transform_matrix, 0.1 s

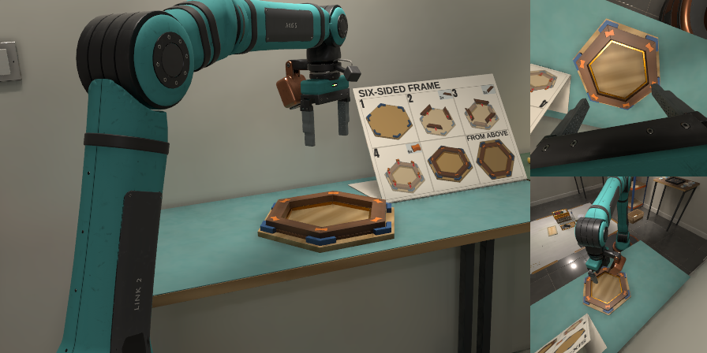R 640 -427 202, 0 0 -100, -68 73 0, 110. Camera -580 -197 455, 96 -7 -26, -9 -99 -6
matrix: -0.732 -0.681 -0.005 0.640 -0.681 0.732 -0.003 -0.427 0.006 0.001 -1.000 0.202; gripper: 0.110

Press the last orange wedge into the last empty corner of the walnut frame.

matrix: -0.732 -0.682 -0.001 0.644 -0.682 0.732 -0.001 -0.424 0.002 0.000 -1.000 0.202
